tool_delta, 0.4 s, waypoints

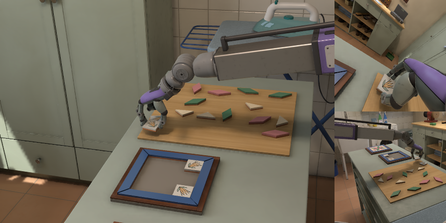R -82 766 1335, -2 100 0, -90 -2 43, 43, tips 15 17 122, 24 75 123, 6 75 123, -8 29 68, -17 30 59. Base. Camera 814, -2 48 88, 100 4 0

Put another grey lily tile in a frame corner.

R578458489491501491485t501510498i499494499m501494499r500500496l501501499 B500500500
